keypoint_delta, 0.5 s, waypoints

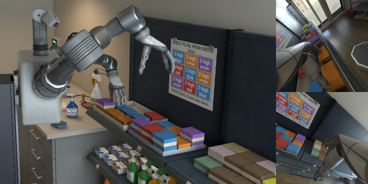R 75 316 1584, 0 100 0, 95 0 30, 104, tips 9 -10 133, 25 112 135, 7 113 135, -11 113 131. L -110 630 2214, 2 100 -2, -49 2 87, 104, tips 9 12 132, 25 -115 134, 6 -114 134, -11 -115 130. Base. Camera 733, 1 25 97, 100 -3 0

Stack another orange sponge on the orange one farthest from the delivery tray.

R501500500 L492502515497498504497502504t500500500m500500500r500500500 B500500500
